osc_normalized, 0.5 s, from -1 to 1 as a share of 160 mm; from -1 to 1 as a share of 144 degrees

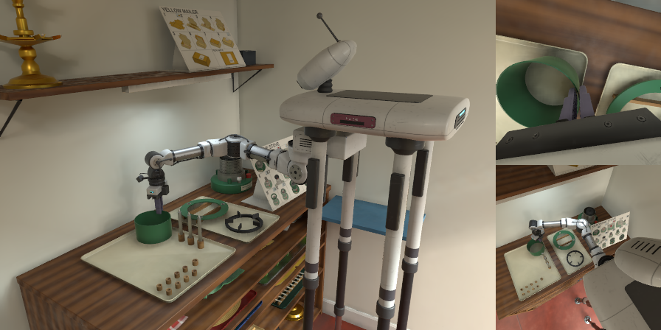R 764 296 944, 1 0 -100, 45 -89 1, 7. Base. Camera -401 1225 1613, 57 -76 -31, -80 -59 -2

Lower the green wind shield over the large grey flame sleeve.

[0.000, 0.000, 0.096, 0.000, 0.000, 0.000, 1.00, 0.000, 0.000, 0.000]
